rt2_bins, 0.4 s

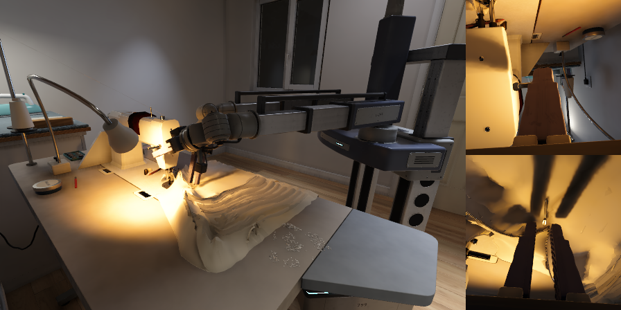R 769 309 26, 19 37 -91, -89 45 0, 16. L 865 369 141, 74 -52 -43, 57 82 0, 0. Camera 684 1041 351, -6 -95 -30, -100 6 1

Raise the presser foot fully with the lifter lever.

0 128 128 127 129 127 128 203 128 129 126 128 128 128 255
